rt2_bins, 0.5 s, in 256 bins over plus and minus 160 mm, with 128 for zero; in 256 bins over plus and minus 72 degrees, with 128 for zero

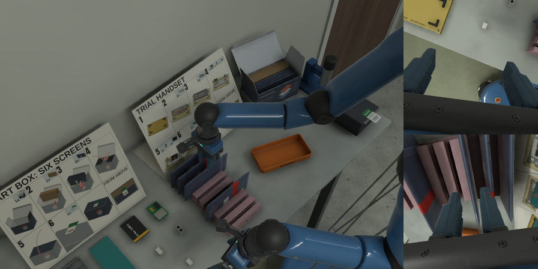R 574 -34 157, 0 0 -100, 89 -46 0, 28. L 418 291 230, 47 0 -88, -26 -96 -14, 94. Base. Camera 311 774 1390, 20 -58 -79, -94 -33 0

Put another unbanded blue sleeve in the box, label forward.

0 128 127 96 128 127 128 201 128 128 128 128 128 128 0 128 128 128
